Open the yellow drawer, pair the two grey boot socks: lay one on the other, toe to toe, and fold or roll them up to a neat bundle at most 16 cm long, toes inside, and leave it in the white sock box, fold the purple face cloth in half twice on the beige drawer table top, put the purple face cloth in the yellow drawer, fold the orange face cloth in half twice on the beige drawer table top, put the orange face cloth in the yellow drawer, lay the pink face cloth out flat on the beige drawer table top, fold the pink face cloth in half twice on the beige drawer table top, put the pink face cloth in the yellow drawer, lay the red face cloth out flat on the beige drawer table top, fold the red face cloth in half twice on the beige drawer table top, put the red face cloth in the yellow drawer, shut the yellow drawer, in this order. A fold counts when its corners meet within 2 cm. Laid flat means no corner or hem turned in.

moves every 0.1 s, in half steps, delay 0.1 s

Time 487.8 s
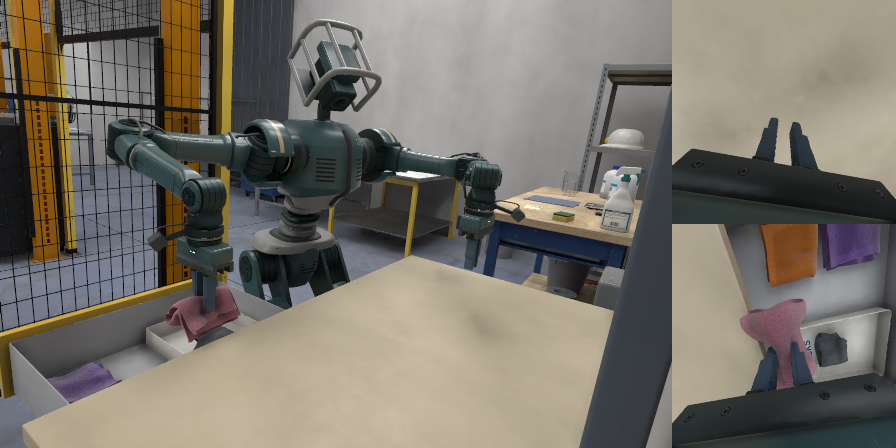C513 R443590437500600500421500561018e389517486 L588577490500600500439500421018e605525563

R435524528
R436524527
R437524529
R438524528
R439528529
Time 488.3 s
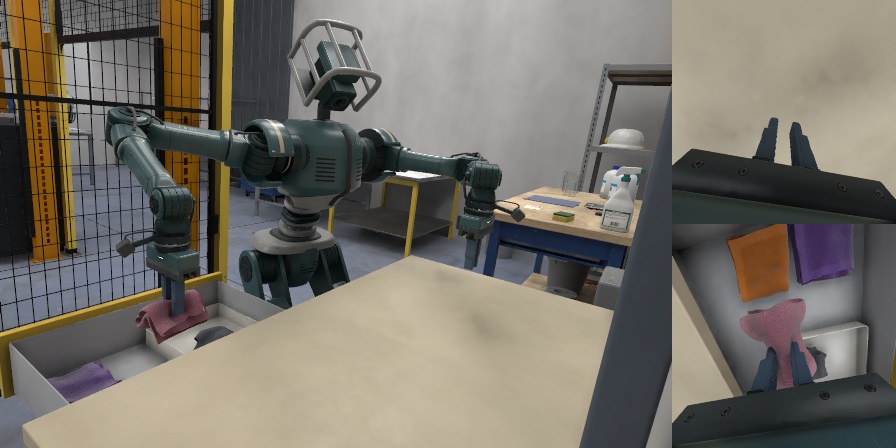C513 R426597445500600500421500561018e383511498 L588577490500600500439500421018e605525563

R445538529
R454546528
R455550530e495500514
R455550530
R455548530
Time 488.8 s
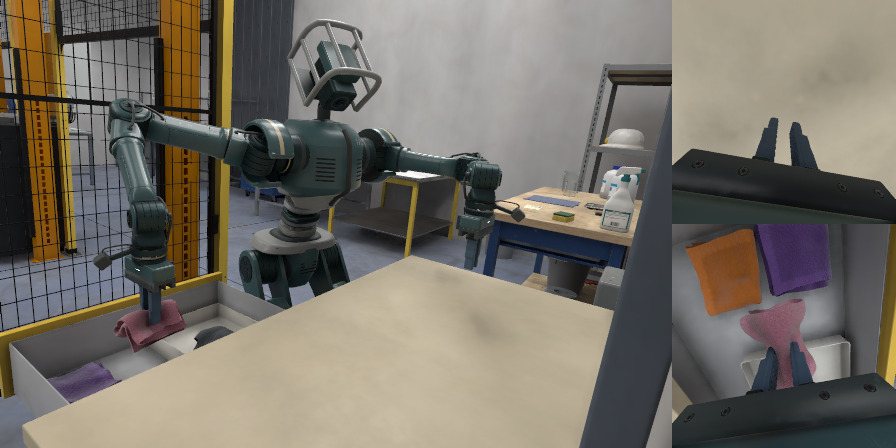C513 R411607453500600501421500561018e381508504 L588577490500600500439500421018e605525563

R458550530
R472558520
R485564511
R493556505
R497540503
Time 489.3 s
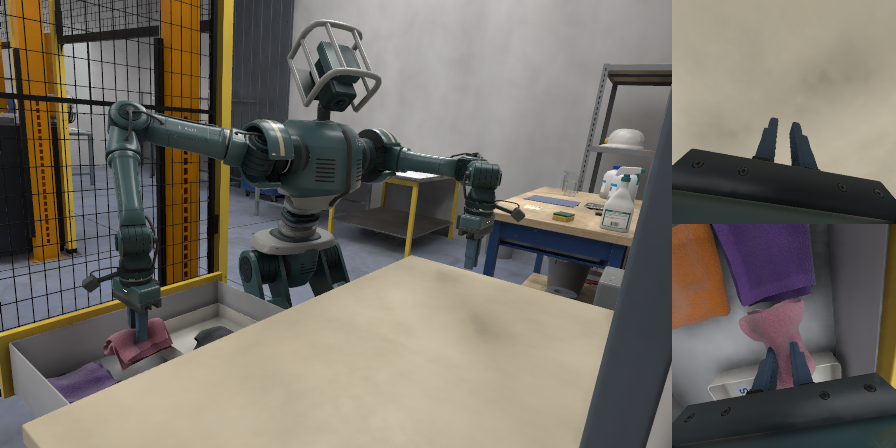C513 R403622459500600501421500561018e382510502 L588577490500600500439500421018e605525563

R499520502
hold
hold
hold
R500500500
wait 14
R500502500
R503506500
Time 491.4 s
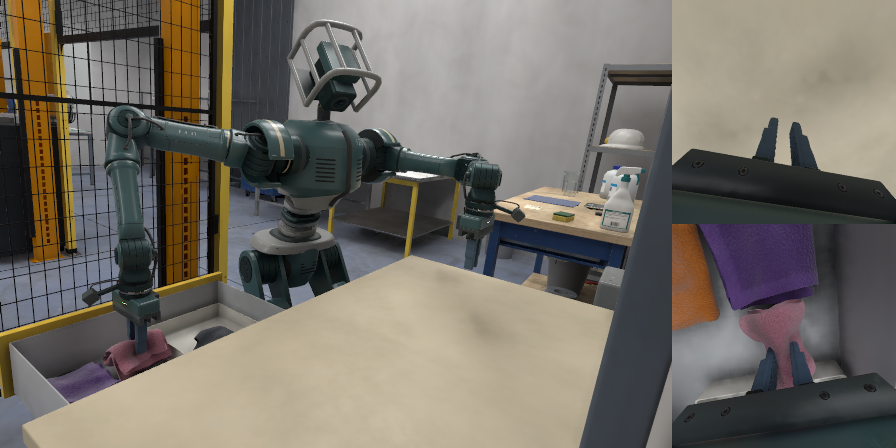C513 R402628459500600501421500561018e383512498 L588577490500600500439500421018e605525563

R503510500
R503514500499498502500
R502514501
R499514502
R496514502
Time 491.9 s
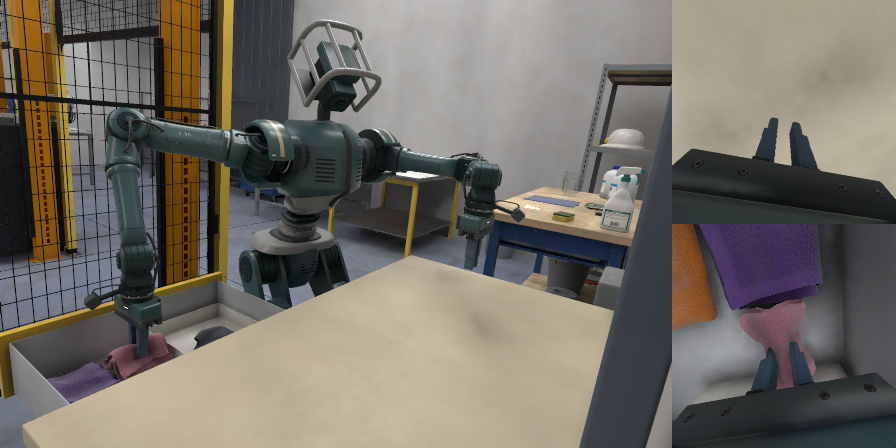C513 R403631459500600500420500561018e384513495 L588577490500600500439500421018e605525563

R495512503e500510497
R493510505
R493510508
R493508508
R495506503
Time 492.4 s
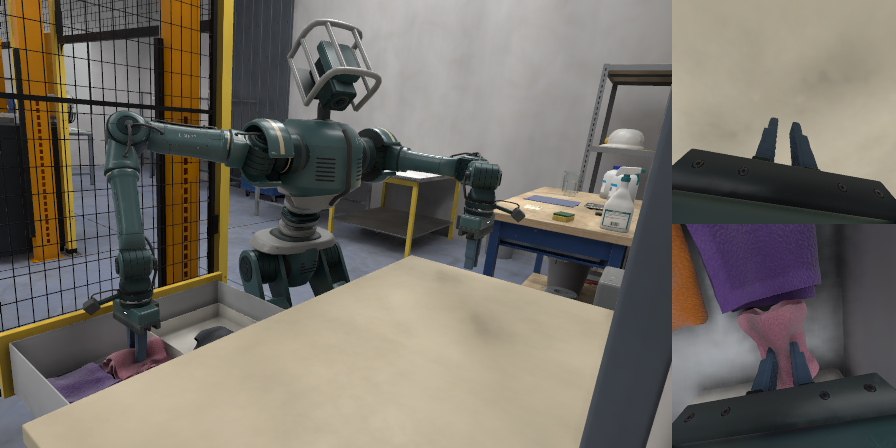C513 R401634461500600500420500561018e384515495 L588577490500600500439500421018e605525563

hold
hold
hold
R500502500500500500500
R500506500
R501506498500500497500
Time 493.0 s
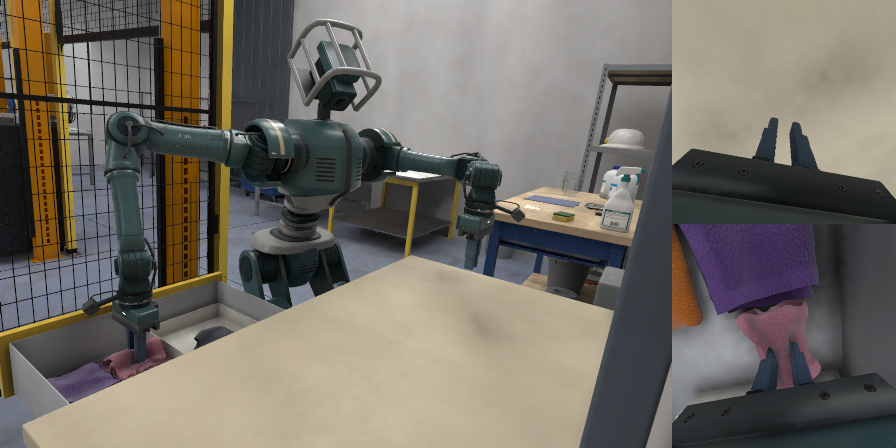C513 R401635461500600500420500561018e384515494 L588577490500600500439500421018e605525563

R501506498
hold
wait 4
R501504498
hold
hold
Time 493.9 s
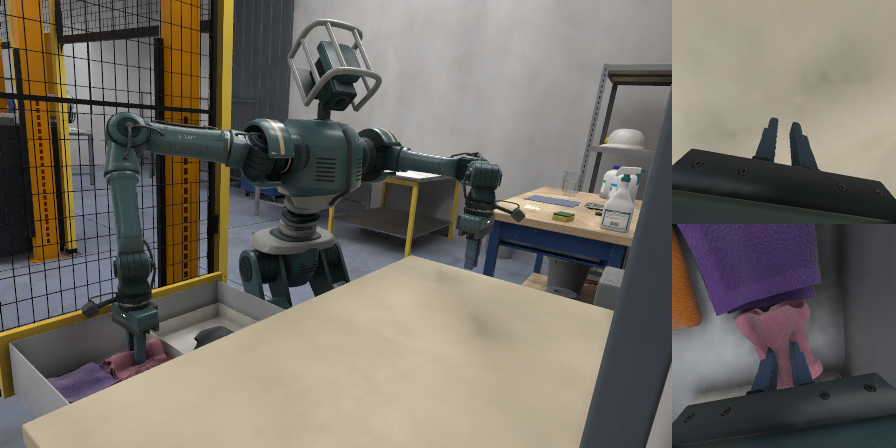C513 R401636460501600500421501561018e384515494 L588577490500600500439500421018e605525563

R500502500
hold
R500504500
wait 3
R500504500500500500540
R500502500500500500540
R500502500500500500540
R501502498500500500540
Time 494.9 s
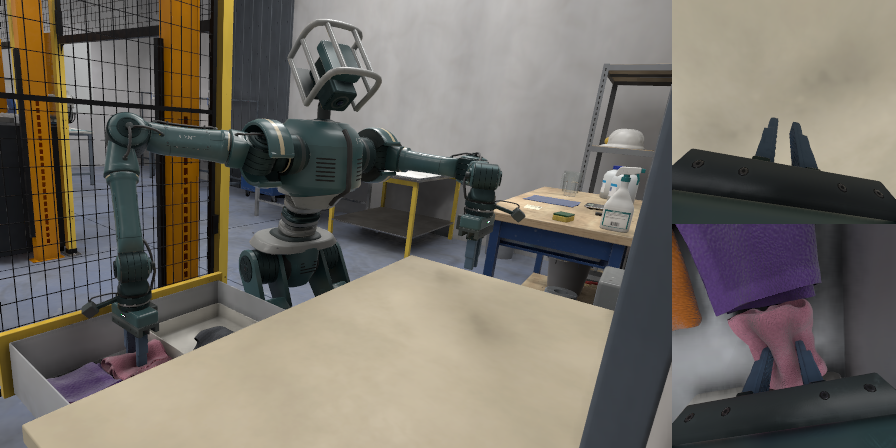C513 R401636460501600500421501561041e384515494 L588577490500600500439500421018e605525563

R501502498500500500538
hold
R500502500
hold
hold
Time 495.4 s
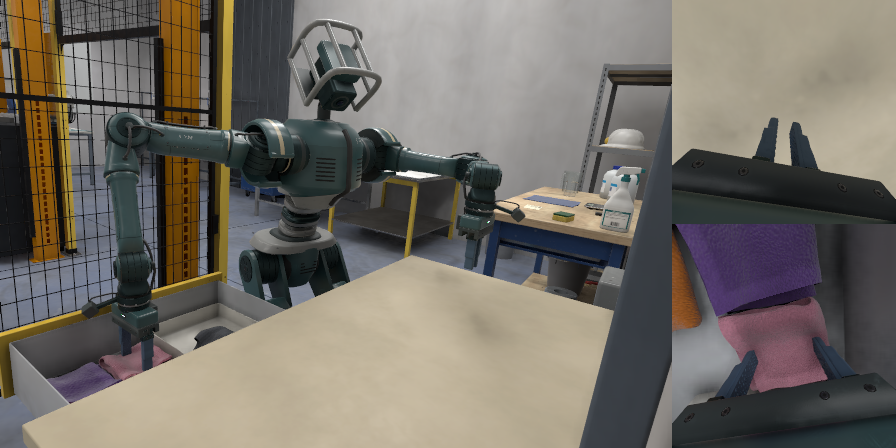C513 R401636460501600500421501561079e384515494 L588577490500600500439500421018e605525563

hold
hold
hold
R503504500
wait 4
R500504500
hold
hold
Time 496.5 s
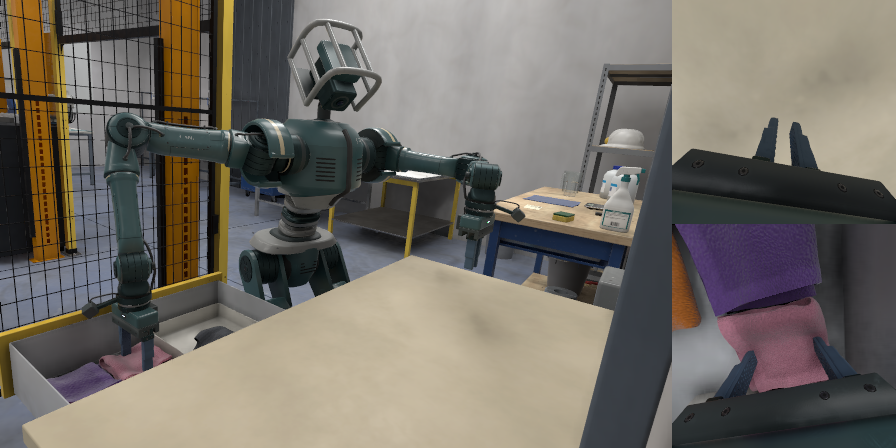C513 R401636460501600500421501561078e384515494 L588577490500600500439500421018e605525563

hold
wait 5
R501494498
R501486498
R503474497502500501500
R502466494
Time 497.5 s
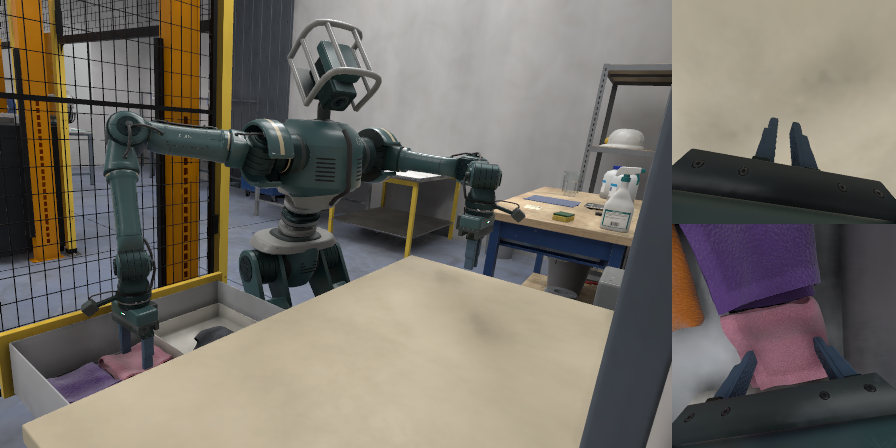C513 R401634460501600500421501561079e384515495 L588577490500600500439500421018e605525563

R503462487
R502464483
R502466480
R503466479
R503466479
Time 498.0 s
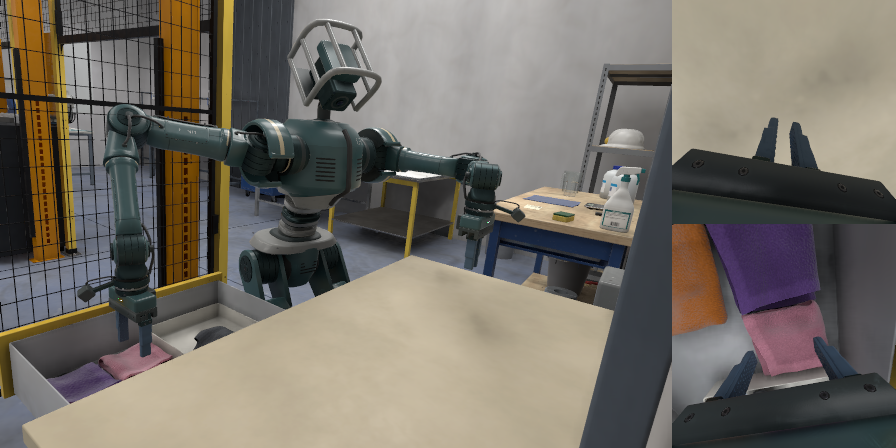C513 R401624456500600500421500561079e382511499 L588577490500600500439500421018e605525563

R502466480
R500474484
R502482489
R501490493
hold
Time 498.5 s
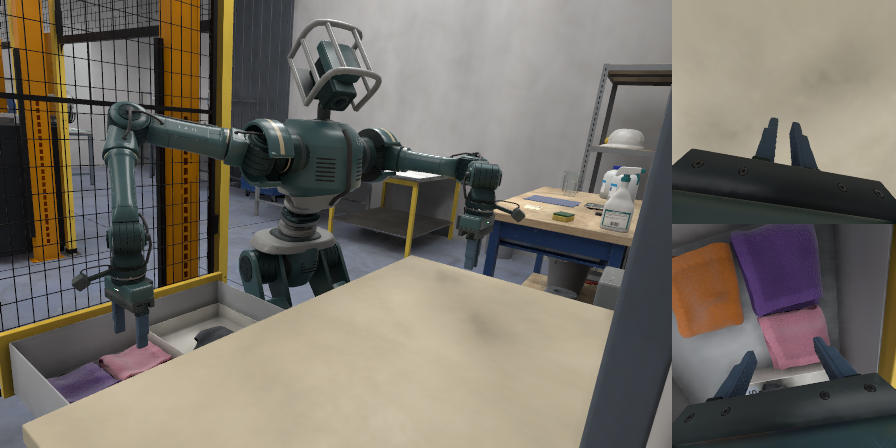C513 R402617452500600500421500561079e382510501 L588577490500600500439500421018e605525563

hold
hold
R510484495500506500460e495502512
R521464489500512500460
R531442482499518502460
R540432479499524502460
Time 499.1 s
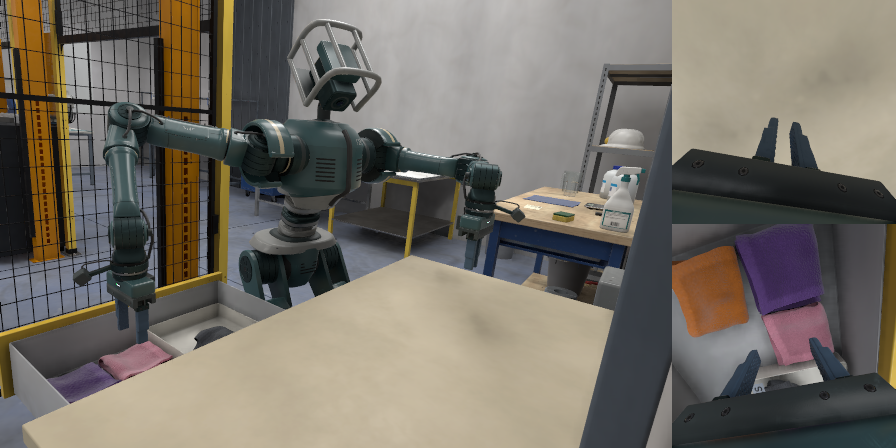C513 R404613451500600500423500564064e381510503 L588577490500600500439500421018e605525563

R545436476500530500460
R549448471501532498462
R551458470501534498500
R549464469500536500500
R550466467500538500500
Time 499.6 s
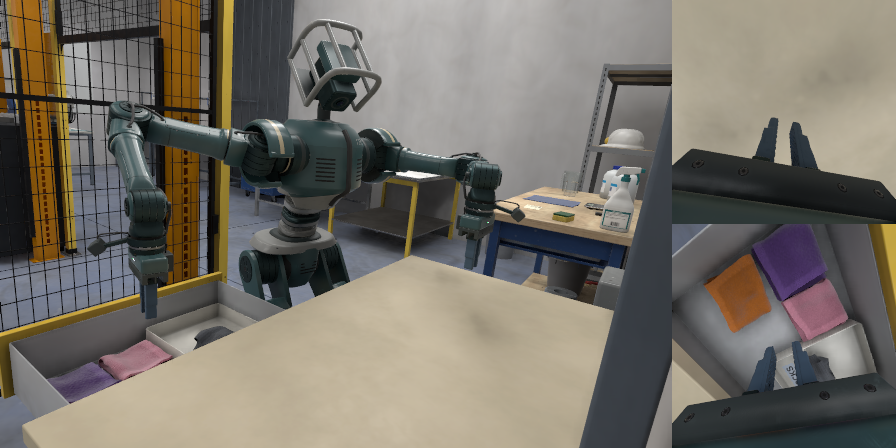C513 R416598444500600500444500583019e382509501 L588577490500600500439500421018e605525563

R550466467500538500500
R549466469500538500500
R550468467498536499500
R555478465495536493500
R558490461491534489500
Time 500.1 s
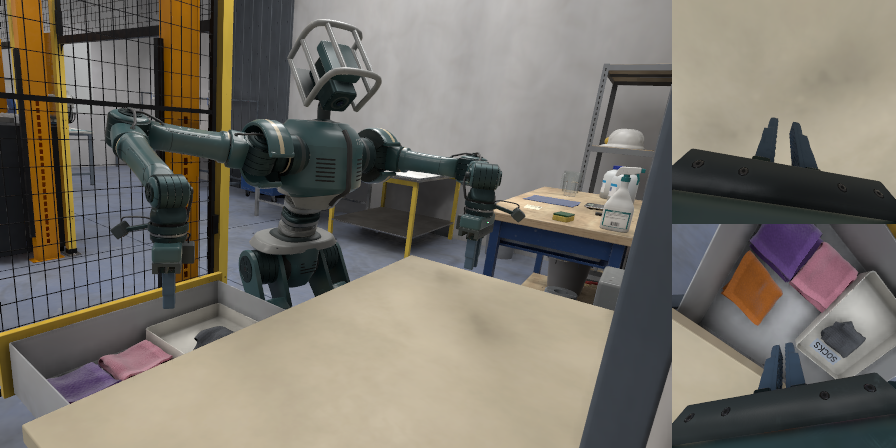C513 R429589435500600500475500597006e385513492 L588577490500600500439500421018e605525563

R558494458488534487500
R558496458488534487500
R558494458488534487500
R558494458489532488500
R558494458488532487500
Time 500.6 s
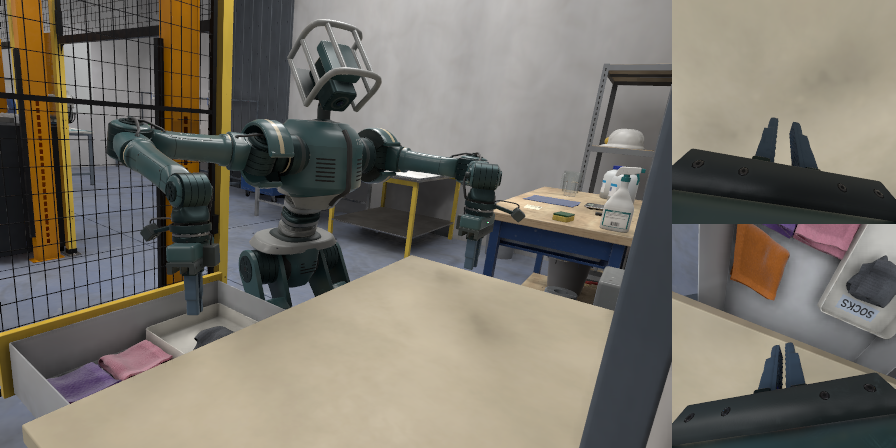C513 R445587424509599489508511599006e390518484 L588577490500600500439500421018e605525563

R557494460488534487500
R555494458488534487500
R557494457488534487500
R557494457489532488500
R558494455488532487500
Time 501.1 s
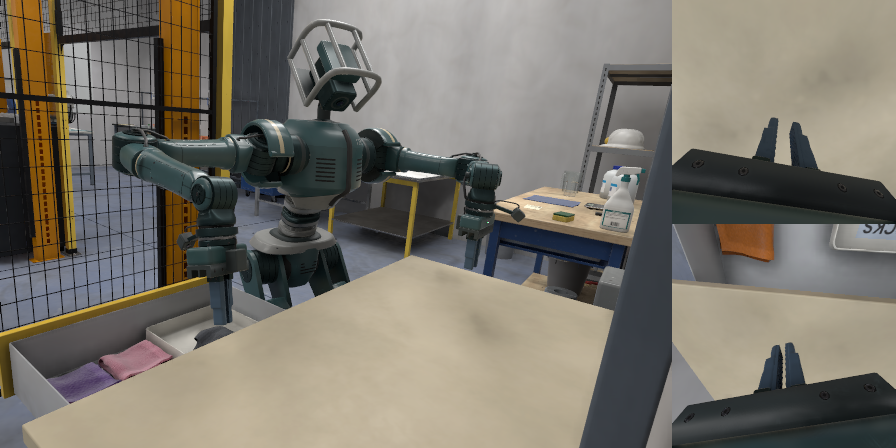C513 R461585413514596475540518590006e397523476 L588577490500600500439500421018e605525563

R562496451486530482500e533516468
R570500445486528480500e543518466
R574502440484524478500e546518466
R574508437486522477500e550524467
R574504434484522475500
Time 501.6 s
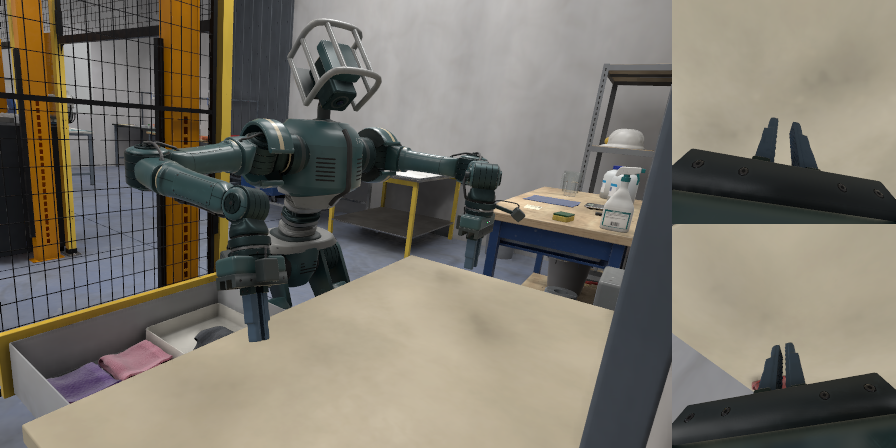C513 R480585397522588457567519572006e411530465 L588577490500600500439500421018e605525563

R575504436484524475500
R575504436484524475500
R572506436484524475500
R572506436484522475500
R572508436484520478500
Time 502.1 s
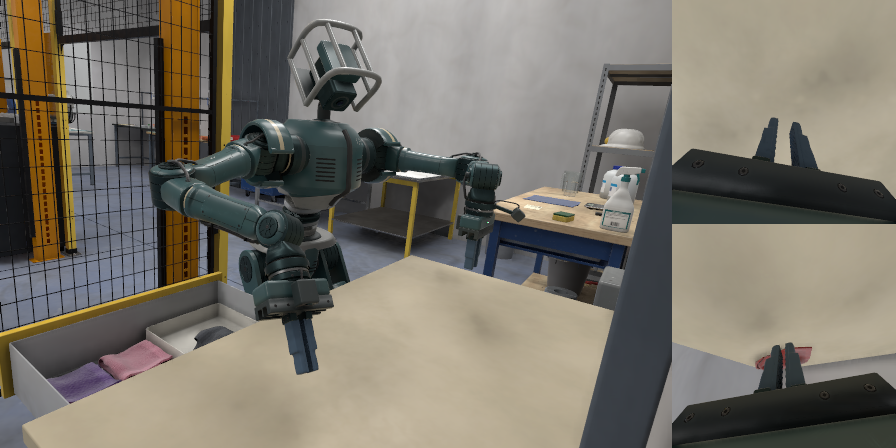C513 R498586381528576442583511555006e424537459 L588577490500600500439500421018e605525563

R571512437483516480500
R570518436482510481500
R568522435483508483500
R564524436485506484500
R549524450489504491500
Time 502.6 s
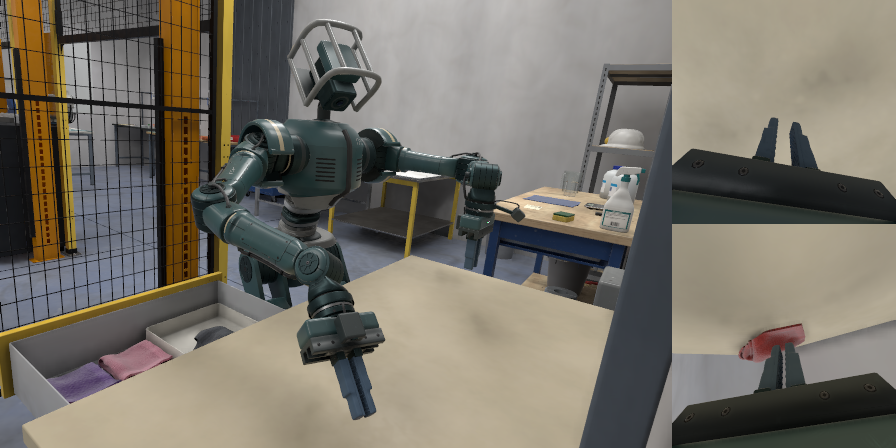C513 R518590364533561428590502543006e447545456 L588577490500600500439500421018e605525563

R533522465494502498500
R516514482
hold
hold
R497500500
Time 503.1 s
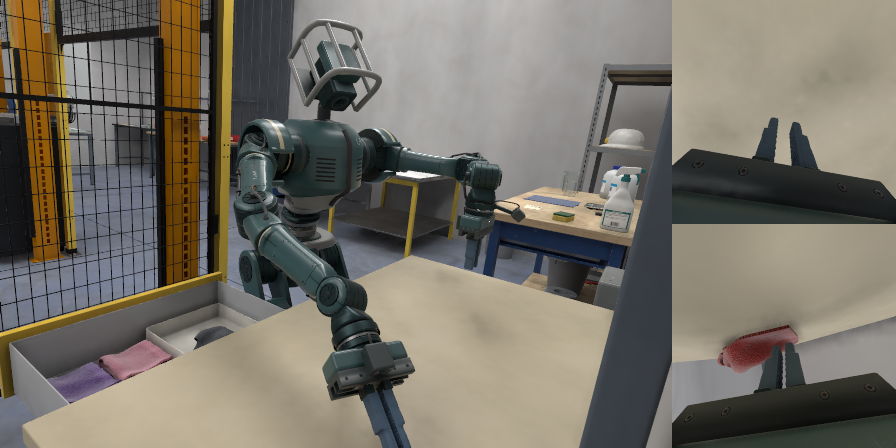C513 R526594356534556425591500541006e465547457 L588577490500600500439500421018e605525563

hold
hold
R498504499
R500506497
R503506497
R504504498
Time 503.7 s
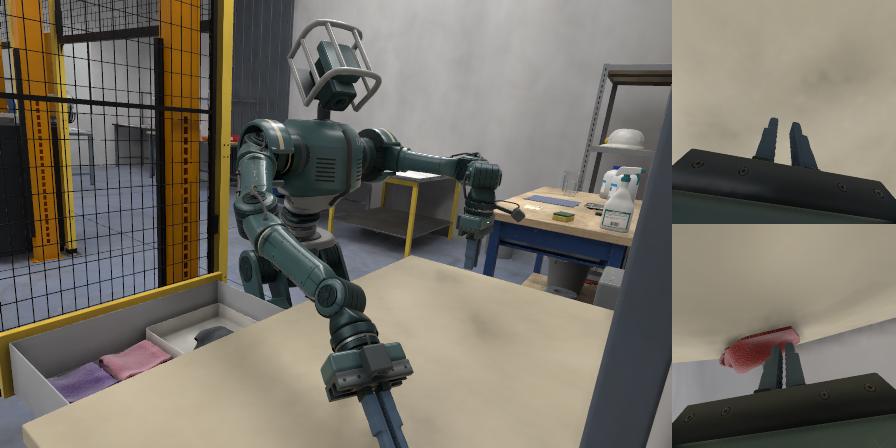C513 R526595356534556425591500541006e465547457 L588577490500600500439500421018e605525563

R501504498
R500506497
R500506497
R503506497
R501506498
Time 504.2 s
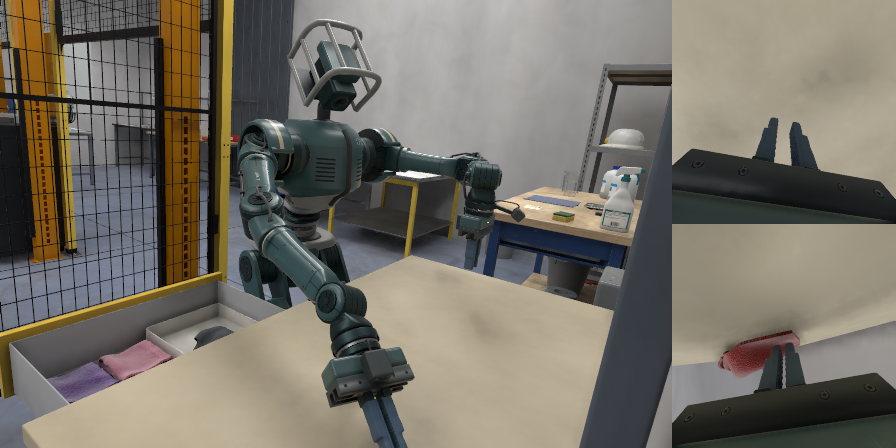C513 R526596355534556425591500541006e468547458 L588577490500600500439500421018e605525563

R501506498
R501506498
R501504498
R501506498
R500506500
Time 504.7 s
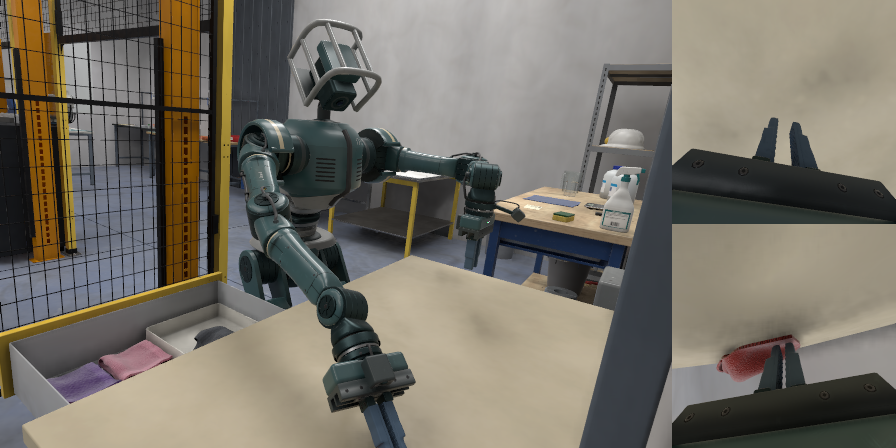C513 R527598355534556425591500541006e471547459 L588577490500600500439500421018e605525563

R500506500
R500508500
R500508500
R500510500500500500500
R500500500
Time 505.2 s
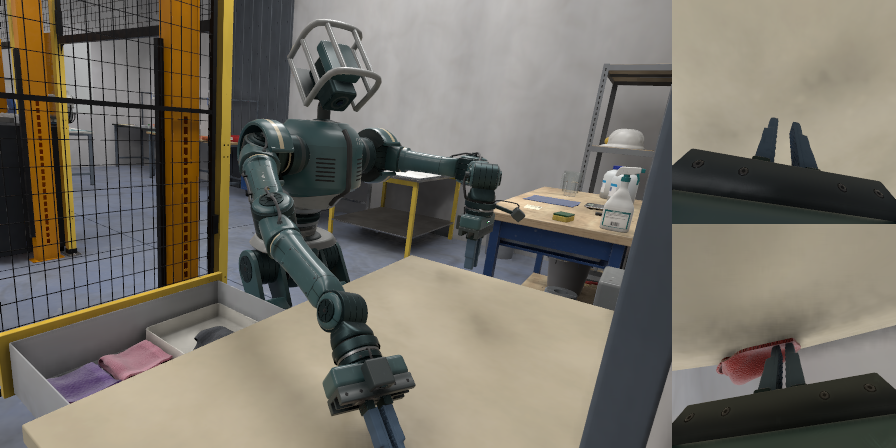C513 R527598355534556424591500541006e473547460 L588577490500600500439500421018e605525563

hold
hold
hold
hold
hold
R499502504
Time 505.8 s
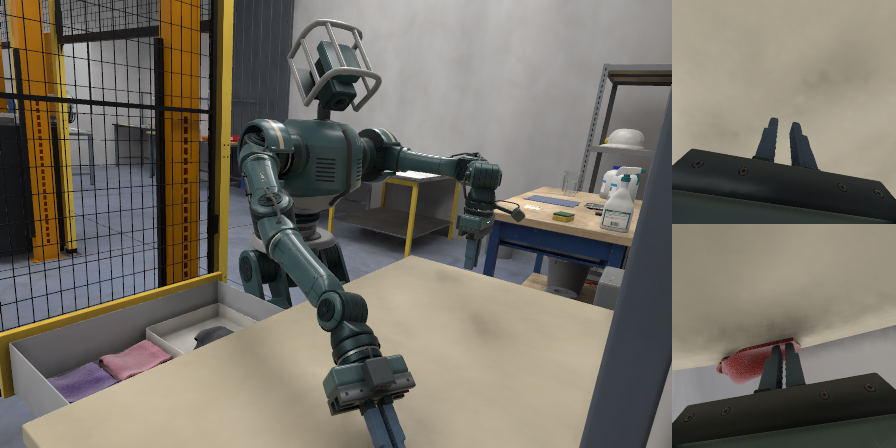C513 R527598355534556424591500541006e473548459 L588577490500600500439500421018e605525563

R497504513
R494506524
R494508537
R493508544
R493508544
